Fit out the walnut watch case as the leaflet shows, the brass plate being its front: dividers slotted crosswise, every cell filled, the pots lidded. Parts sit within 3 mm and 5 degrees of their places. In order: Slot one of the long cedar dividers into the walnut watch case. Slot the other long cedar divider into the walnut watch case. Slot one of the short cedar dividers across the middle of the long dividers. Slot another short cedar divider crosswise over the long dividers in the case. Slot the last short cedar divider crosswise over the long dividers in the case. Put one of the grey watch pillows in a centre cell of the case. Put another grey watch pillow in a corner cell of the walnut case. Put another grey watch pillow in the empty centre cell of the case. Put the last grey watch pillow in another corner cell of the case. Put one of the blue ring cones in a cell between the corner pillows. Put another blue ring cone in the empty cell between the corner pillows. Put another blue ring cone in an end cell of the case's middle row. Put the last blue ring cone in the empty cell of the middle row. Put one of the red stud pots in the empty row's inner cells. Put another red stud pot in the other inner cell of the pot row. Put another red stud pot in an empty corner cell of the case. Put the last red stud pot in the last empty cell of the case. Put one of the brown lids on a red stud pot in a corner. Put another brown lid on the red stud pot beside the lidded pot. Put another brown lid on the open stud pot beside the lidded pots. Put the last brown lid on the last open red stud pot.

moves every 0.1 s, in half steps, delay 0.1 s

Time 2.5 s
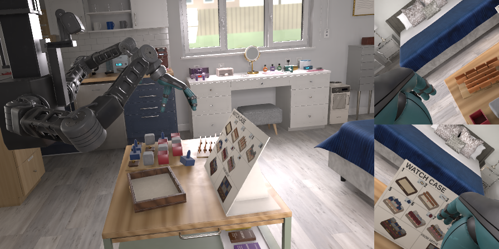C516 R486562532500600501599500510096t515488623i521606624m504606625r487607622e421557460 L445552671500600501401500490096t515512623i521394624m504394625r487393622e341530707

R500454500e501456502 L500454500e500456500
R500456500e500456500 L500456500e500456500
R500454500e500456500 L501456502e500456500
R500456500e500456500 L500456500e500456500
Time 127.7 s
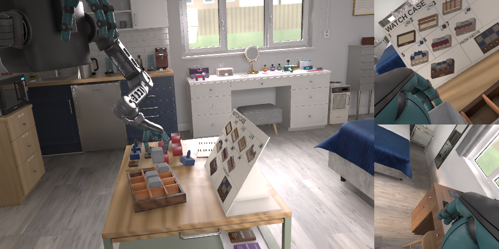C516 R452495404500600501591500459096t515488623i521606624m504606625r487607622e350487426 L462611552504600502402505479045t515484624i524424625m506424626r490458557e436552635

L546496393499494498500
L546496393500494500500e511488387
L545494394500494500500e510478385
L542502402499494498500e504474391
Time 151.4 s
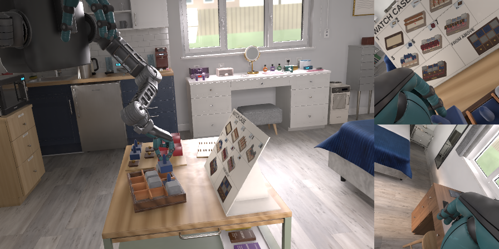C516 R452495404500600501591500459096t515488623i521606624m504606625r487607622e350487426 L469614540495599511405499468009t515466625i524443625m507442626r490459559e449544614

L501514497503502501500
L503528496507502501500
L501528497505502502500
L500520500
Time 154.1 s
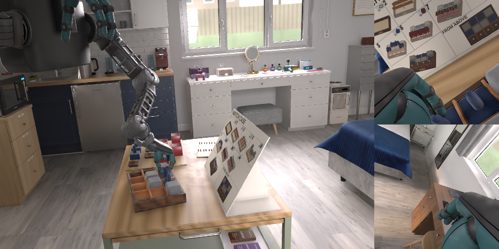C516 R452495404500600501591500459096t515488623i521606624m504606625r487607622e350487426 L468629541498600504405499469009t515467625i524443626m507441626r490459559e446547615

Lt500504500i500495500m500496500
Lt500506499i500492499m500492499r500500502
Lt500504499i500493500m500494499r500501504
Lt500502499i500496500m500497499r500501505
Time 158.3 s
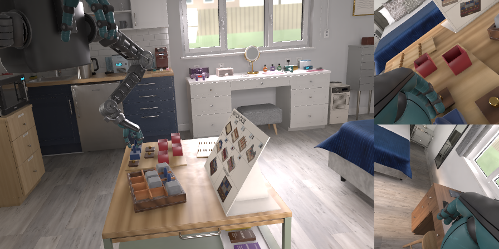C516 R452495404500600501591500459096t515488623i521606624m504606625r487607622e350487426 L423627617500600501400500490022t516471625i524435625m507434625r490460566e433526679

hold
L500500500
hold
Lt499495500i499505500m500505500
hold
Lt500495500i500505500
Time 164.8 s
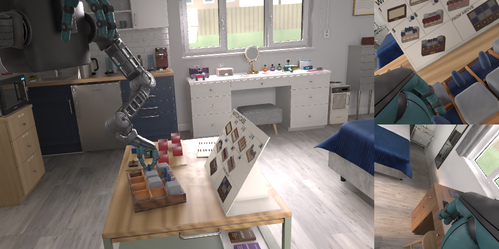C516 R452495404500600501591500459096t515488623i521606624m504606625r487607622e350487426 L450627551499600500404499471014t514468625i524440626m506437626r490459559e440551629

Lt500502500i500498500m500499500r500501506
Lm500501500
hold
Lr500500501
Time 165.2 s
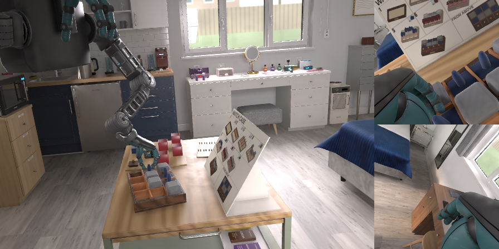C516 R452495404500600501591500459096t515488623i521606624m504606625r487607622e350487426 L450627551499600500404499471022t514472625i524435626m506434626r490460565e440551629

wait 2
L500498500
L500492500
L500470500
L499450507e517488514
L490444535500502500500e517480541
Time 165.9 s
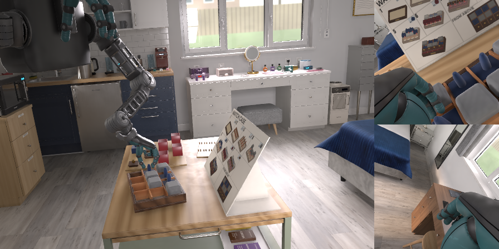C516 R452495404500600501591500459096t515488623i521606624m504606625r487607622e350487426 L450625551499600500404499471022t514472625i524435626m506435626r490460566e440551629

L477454571500504500500e511476571
L466474600500506500500e500474593
L462492610500506500500e494470601
L461500612501506502500e488464600
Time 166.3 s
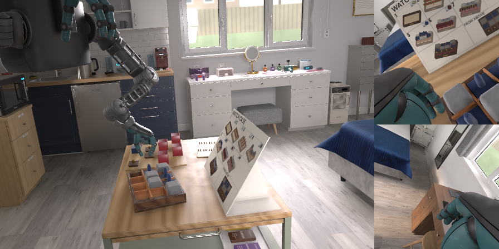C516 R452495404500600501591500459096t515488623i521606624m504606625r487607622e350487426 L447616563500600500404500473022t514472625i524435626m506435626r490460566e443546642

L461502612501506502500e486456596
L464502613500506500500e485450594
L464502613500506500500e482444589
L463500611500506500500
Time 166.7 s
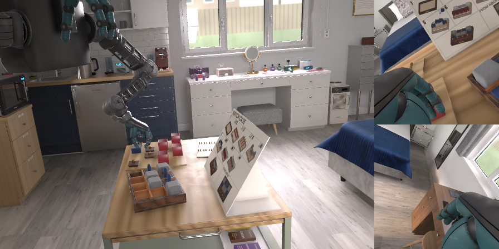C516 R452495404500600501591500459096t515488623i521606624m504606625r487607622e350487426 L439615586500600500402500478022t514472625i524435626m506435626r490460566e440538661

L463500611501506502500
L461502612501506502500
L464502613500504500500
L463500611500504500500
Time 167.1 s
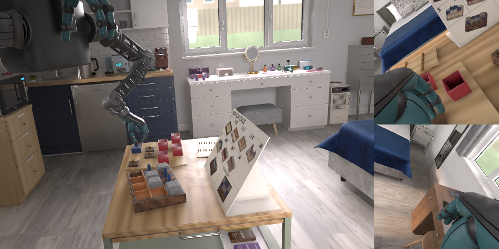C516 R452495404500600501591500459096t515488623i521606624m504606625r487607622e349487426 L432615608500600500402500483022t514472625i524435626m506435626r490460566e436525678

L463500611500506500500
L462500610500506500500
L464504606500506500500
L472516579
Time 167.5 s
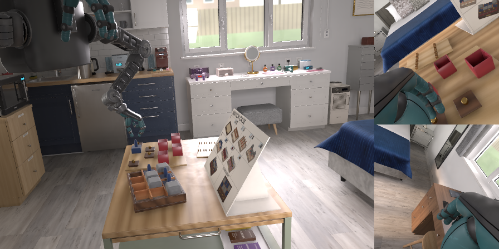C516 R452495404500600501591500459096t515488623i521606624m504606625r487607622e350487426 L424615631500600500401500487022t514472625i524435626m506435626r490460566e431510689

L483526548500504500500
L493522517
hold
hold
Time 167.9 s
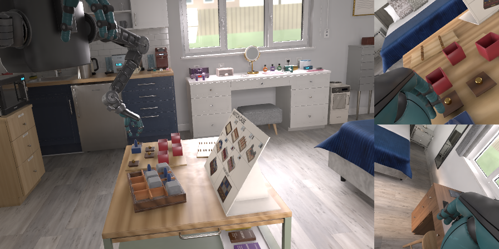C516 R452495404500600501591500459096t515488623i521606624m504606625r487607622e349487426 L421619642500600500400500490022t514472625i524435626m506435626r490460566e429506692

hold
L504510491
L508520482500502500500
L507528483
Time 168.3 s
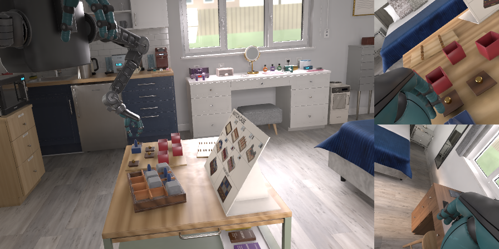C516 R452495404500600501591500459096t515488623i521606624m504606625r487607622e350487426 L421619642500600500401500490022t514472625i524435626m506435626r490460566e429506691

L502530492e508526486
L500532500
L502530499
L500520500
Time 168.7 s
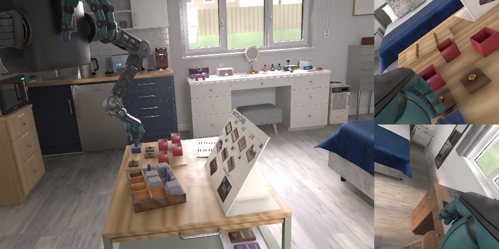C516 R452495404500600501591500459096t515488623i521606624m504606625r487607622e349487426 L422625640500600500400500491022t514472625i524435626m506435626r490460566e430512689

hold
hold
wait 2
Lt501493500i500506500m500506500
hold
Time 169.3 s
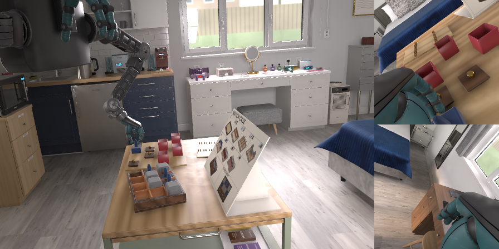C516 R452495404500600501591500459096t515488623i521606624m504606625r487607622e349487426 L422628640500600500400500491022t514472625i524435626m506435626r490460566e430514688

Lt500493500i500507500m500506500
Lt500493499i500507499m500506499
Lt500498499i500507499m500501499
Lt500494498i499503499m500502499
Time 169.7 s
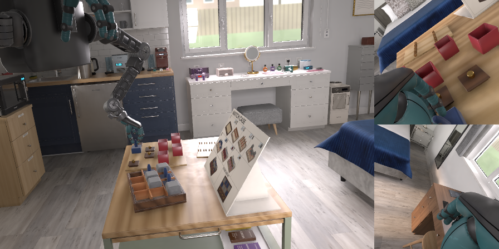C516 R452495404500600501591500459096t515488623i521606624m504606625r487607622e349487426 L422628640500600500400500491010t515466625i524442626m506440626r490460566e430514688

Lt501491497m500503498r500500498
Lt501492498m500503499r500500497
L500486500
L500462500r500500497
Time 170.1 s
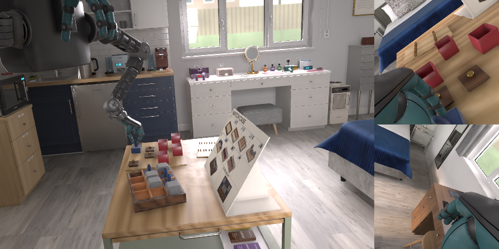C516 R452495404500600501591500459096t515488623i521606624m504606625r487607622e349487426 L422628640500600500400500491009t515466625i524442626m506441625r490460564e430514688

L503434496r500499498
L507410483500498500500
L514410458501494497500
L523428429501494497500i499504499r500500499
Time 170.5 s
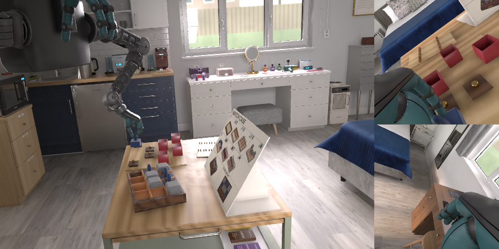C516 R452495404500600501591500459096t515488623i521606624m504606625r487607622e349487426 L422616639500600500400500490009t515465625i524442626m506440626r490459561e430505691

L530458404501494497500
L535480392501496497500t501493498r500499499
L536494390501496497500e529586445
L536498390501496497500r500499499e533588434
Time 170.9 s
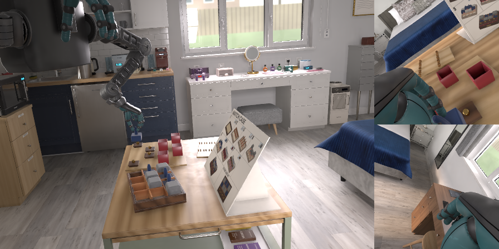C516 R452495404500600501591500459096t515488623i521606624m504606625r487607622e349487426 L427606621502600501401502486009t515465625i524442626m506440626r490459560e432511688

L537498389501496497500e531584426
L536498390501496497500e526580422
L536496390501496497500e524574414
L536498390501496497500e524568410
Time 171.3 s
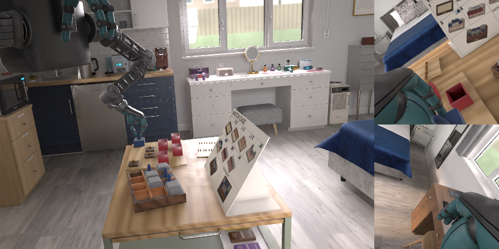C516 R452495404500600501591500459096t515488623i521606624m504606625r487607622e350487426 L434606599503600502402503483009t515465625i524442626m506440626r490458559e438528674

L535496388501498497500e521560404
L535498388501498497500e517554402
L536496390501496497500e514546399
L536496390500496496500e511538399
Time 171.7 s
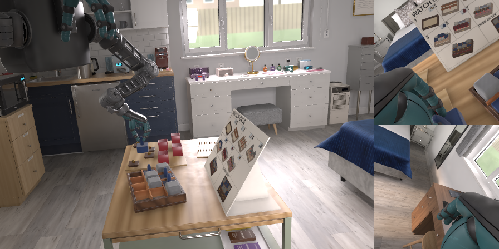C516 R452495404500600501591500459096t515488623i521606624m504606625r487607622e350487426 L441605577504600502402505480009t515465625i524442626m506440626r490458559e442541654

L536496390500496496500e509530395
L536498390501496497500e506524394
L536496390501496497500e504518393
L535496388501496497500e501510393
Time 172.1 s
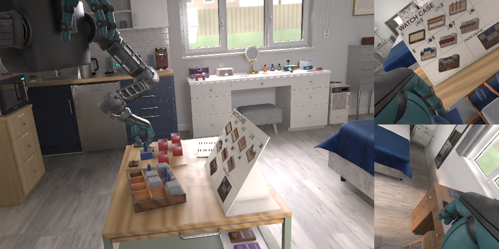C516 R452495404500600501591500459096t515488623i521606624m504606625r487607622e350487426 L448605554506600503403507477009t515465625i524442626m506440626r490458559e444547633

L535496388500496496500e498502392
L536496387498496496500e495496394
L536496390499496498500e492490393
L536496390501496497500e486482391
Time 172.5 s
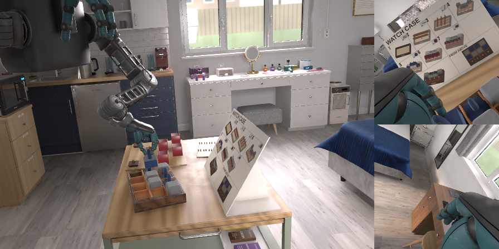C516 R452495404500600501591500459096t515488623i521606624m504606625r487607622e350487426 L456605532508600504404508473009t515465625i524442626m506440626r490458559e443548611

L534502395500496496500e481478394
L529516407498496496500e485468401
L521532434499496498500e491466421
L515540465e497474445
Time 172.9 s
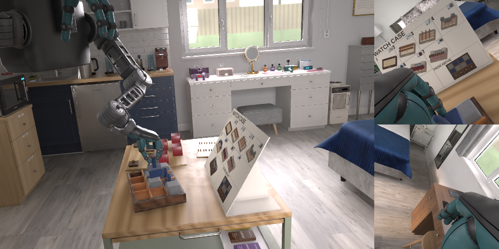C516 R452495404500600501591500459096t515488623i521606624m504606625r487607622e350487426 L462606511508600505405510470009t515465625i524442626m506440626r490458559e440544590

L507534487499498498500e496486472
L502518499t502493498i499504498m499504498e499496489
hold
Lt502494499
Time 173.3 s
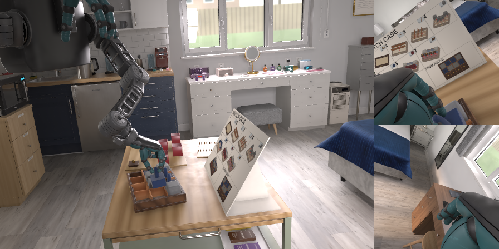C516 R452495404500600501591500459096t515488623i521606624m504606625r487607622e350487426 L463612506509599505406510469009t515465625i524442626m506440626r490458559e439540582

L501500502t501495499m500503499
Lr500501501
Lt501494498i500503499m501502499
L496504497500502500500
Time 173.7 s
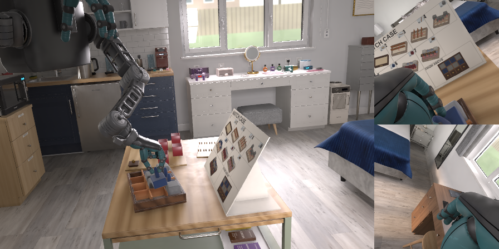C516 R452495404500600501591500459096t515488623i521606624m504606625r487607622e350487426 L464613506509599505406510469009t516466625i524442625m506441625r490458559e439540582

L491510496498504501500
L489518497498506501500
L493526499
L497526499
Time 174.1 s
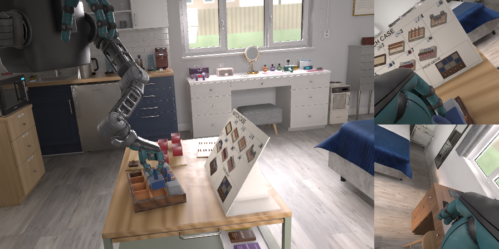C516 R452495404500600501591500459096t515488623i521606624m504606625r487607622e350487426 L462614505509600504405510471009t516466625i524442625m507441625r490459560e438541582

L499514498
hold
hold
hold
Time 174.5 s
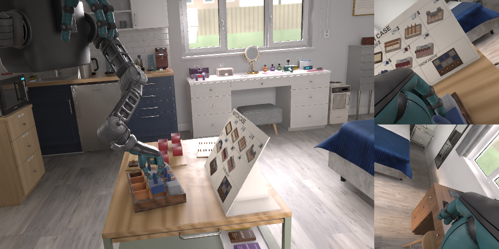C516 R452495404500600501591500459096t515488623i521606624m504606625r487607622e350487426 L462618505509600504405510472009t516466625i524442625m507441625r490459560e437541582

L501500502499498498500
L499502503501494497500
L499508503
L498512501
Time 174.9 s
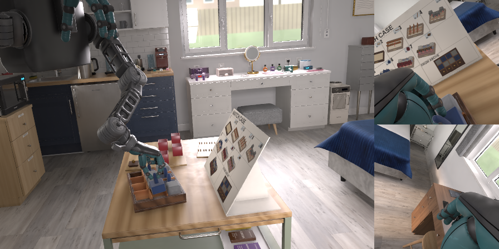C516 R452495404500600501591500459096t515488623i521606624m504606625r487607622e350487426 L462618506510599504405511469009t516466625i524442625m507441625r490459560e436542581

L496510502
L495508503
L502514504496500509500
L511520503493500517500
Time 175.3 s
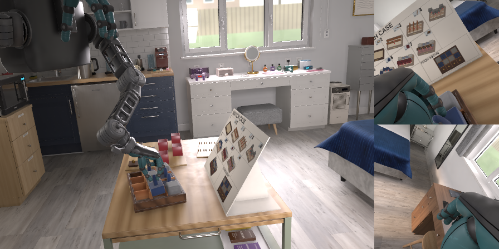C516 R452495404500600501591500459096t515488623i521606624m504606625r487607622e350487426 L461620506510599504405511469009t516466625i524442625m507441625r490459560e435542581

L514516504494500515500
hold
Lt500494498
hold
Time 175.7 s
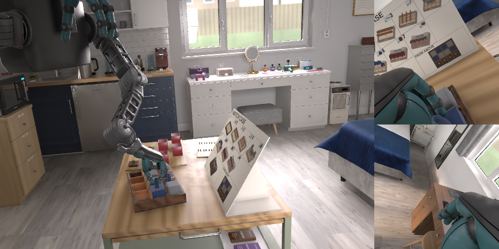C516 R452495404500600501591500459096t515488623i521606624m504606625r487607622e350487426 L463623507502600501405502469009t516466625i524442625m507441625r490459560e436543583

hold
L503510501499500503500
L503520501500500504500
L503526501
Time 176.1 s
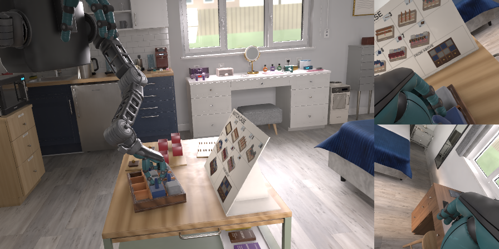C516 R452495404500600501591500459096t515488623i521606624m504606625r487607622e350487426 L463624507501600501405501469009t515466624i524442625m507441625r490459560e436543583

L501522497
L502516499
L500510500
L500504500
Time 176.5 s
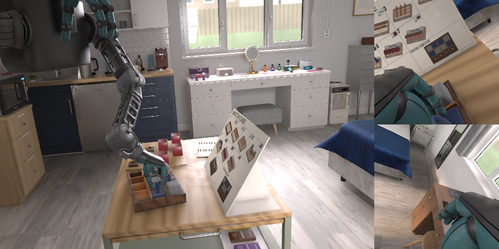C516 R452495404500600501591500459096t515488623i521606624m504606625r487607622e350487426 L463628507500600501405500469009t515466624i524442625m507441625r490459560e434543581

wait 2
Lt500497500i500502500m500501500
Lt500501500i500501500m500501500
Lt500502500i500498500m500498500
Lt500504500i500495500m500496500
Lt500505500i500492500m500494500r500500501
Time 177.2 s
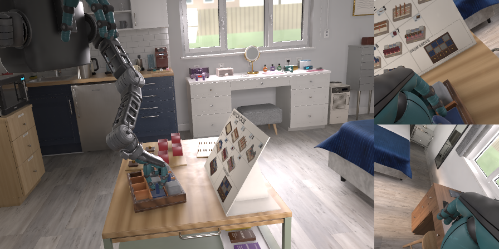C516 R452495404500600501591500459096t515488623i521606624m504606625r487607622e350487426 L463629507500600501405500469011t515467625i525442626m507440625r490459560e434543581

Lt500504500r500501503
Lt500502500i499497500m500498500r500501504
Lr500501504
hold
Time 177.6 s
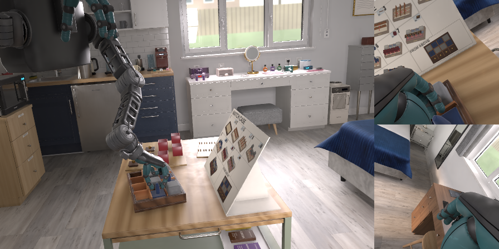C516 R452495404500600501591500459096t515488623i521606624m504606625r487607622e350487426 L463629507500600501405500469022t515472625i524435626m507435625r490460563e434543581

Lr500500502
L500498500
hold
L500488500
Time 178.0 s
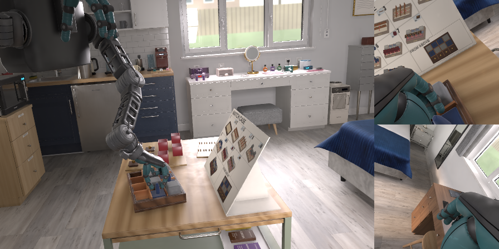C516 R452495404500600501591500459096t515488623i521606624m504606625r487607622e350487426 L463628507500600501405500469022t515472625i524435626m507435625r490460566e434543581

L498476501
L498466501e524494514
L500464500e523492513
L503472501
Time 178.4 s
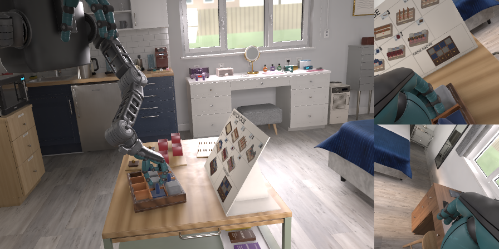C516 R452495404500600501591500459096t515488623i521606624m504606625r487607622e350487426 L463624507500600501405500469022t515472625i524435626m507435625r490460566e436543583

L500486500
hold
hold
L499482514500502500500t500496500i500504500m500504500
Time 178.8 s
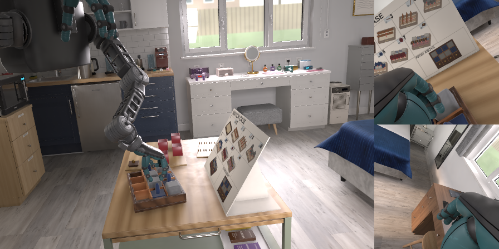C516 R452495404500600501591500459096t515488623i521606624m504606625r487607622e350487426 L463621507500600501405500469022t515472625i524435626m507435625r490460566e438542584

L496468534500504500500t500492498i500505499m499504499r500500499
L494474569501506497500t500496500i500504500m500504500r499500500
L490492594501508497500t501491498i499505499m499504499r500500499
L487504610501508497500t500502500i500499500m500499500r500500501e532510610
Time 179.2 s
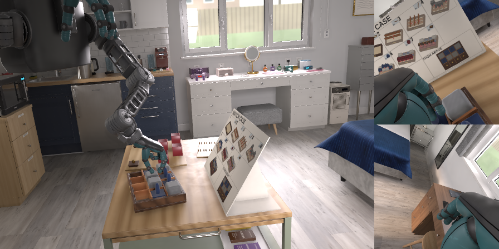C516 R452495404500600501591500459096t515488623i521606624m504606625r487607622e350487426 L463616515501600501404501472012t515466624i524439625m506439625r490460565e443543592

L489506613501506497500t500502500i500499500m500500501e529502607
L490506612503506496500m500499500e522498604
L488506611501506497500e516496605
L488506611501506497500e511490603
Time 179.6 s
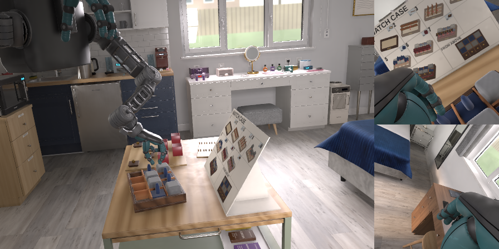C516 R452495404500600501591500459096t515488623i521606624m504606625r487607622e350487426 L461616538504600501403504477013t515467624i523439625m506439625r490460566e449544615

L489506610501506497500e507482601
L489506610502506499500e503476598
L489506610502506499500e499472598
L489504610501506497500e496468598
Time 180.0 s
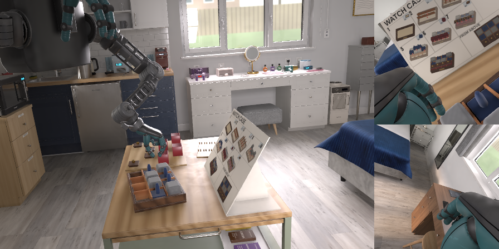C516 R452495404500600501591500459096t515488623i521606624m504606625r487607622e350487426 L459617560506600501402506481013t515467624i523439625m506439625r490460566e451541635

L489504610501506497500e492464595
L489506610501508497500e488458591
L489506610501506497500e484454588
L489506606501506497500e480452581
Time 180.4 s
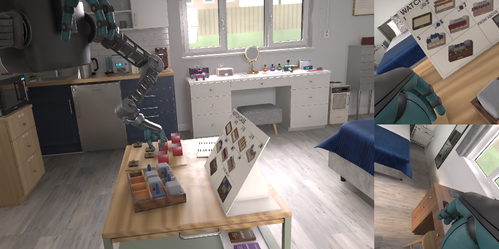C516 R452495404500600501591500459096t515488623i521606624m504606625r487607622e350487426 L457618583509600501401509487013t515467624i523439625m506439625r490460566e449534655

L490510599501506497500e479456571
L493522570501506497500
L496532539501504497500
L498524513
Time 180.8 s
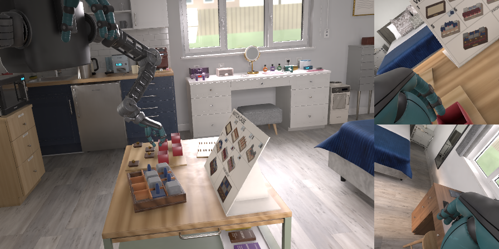C516 R452495404500600501591500459096t515488623i521606624m504606625r487607622e350487426 L455621600511599501401511491013t515467624i523439625m506439625r490460566e446525669

L499510503
hold
hold
hold
L501510488500498500500
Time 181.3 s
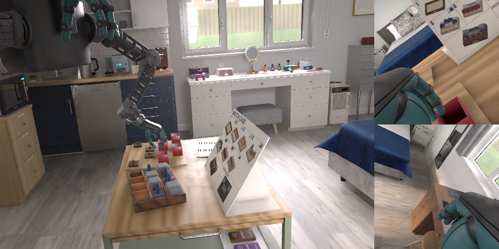C516 R452495404500600501591500459096t515488623i521606624m504606625r487607622e350487426 L455623601512599501401512491013t515467624i523439625m506439625r490460566e445526669

L501520477
L499528478500498500500
L501530488
L499532498
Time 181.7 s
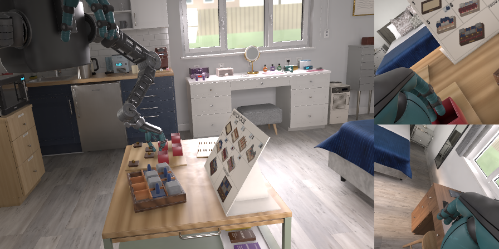C516 R452495404500600501591500459096t515488623i521606624m504606625r487607622e350487426 L455626598512599501401512490013t515467624i523439625m506439625r490460566e445530666

L499530498
L499518498
L500506500
hold
